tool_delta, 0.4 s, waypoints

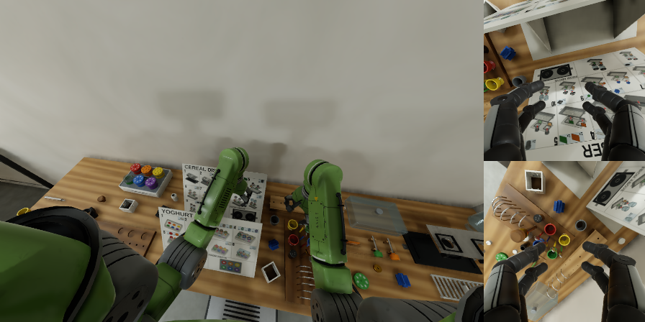R 221 616 252, 0 100 0, -52 0 85, 56, tips 18 -36 147, 18 36 147, -18 36 147, -18 -36 146. L -26 640 327, 0 100 0, -92 0 39, 62, tips 18 39 146, 18 -39 146, -18 -39 146, -18 39 146. Base. Camera 884, 0 77 64, 100 0 0

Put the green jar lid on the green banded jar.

R499499500i500500500m500500500r500500500 L500499500500500500501t500500500i500500500m500500500r500500500 B482390500
